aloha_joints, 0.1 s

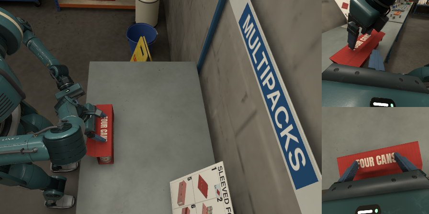R joints 103 4 -129 119 -128 66 128, 390 -11 935, 51 2 -86, 3 -100 0, 104. L joints -16 48 -34 132 -116 19 -52, 295 52 944, 44 -85 -30, -90 -39 -21, 0. Torso joints 473. Base. Camera 513 -471 1878, 12 50 -86, 99 -8 9
[-0.279, 0.842, -0.586, 2.296, -2.026, 0.334, -0.913, 0.00, 1.803, 0.065, -2.253, 2.070, -2.230, 1.146, 2.233, 0.95, 0.473, 0.000, 0.000, 0.000]

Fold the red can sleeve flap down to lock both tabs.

[-0.213, 0.811, -0.591, 2.251, -1.988, 0.371, -0.937, 0.00, 1.783, 0.066, -2.265, 2.052, -2.238, 1.128, 2.235, 0.95, 0.474, 0.000, 0.000, 0.000]
